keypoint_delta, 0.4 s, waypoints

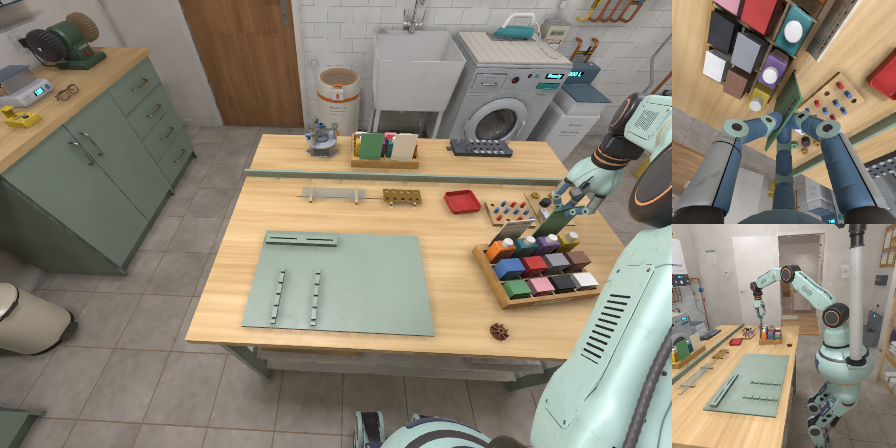R 592 508 451, 10 99 -1, -12 2 99, 0, tips 0 -10 146, 7 3 145, -6 3 146. Base. Camera 683, 0 78 62, 100 0 0

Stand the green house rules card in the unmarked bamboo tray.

R500509499498500496497500505t500519488i493487493m508486492 B500500500
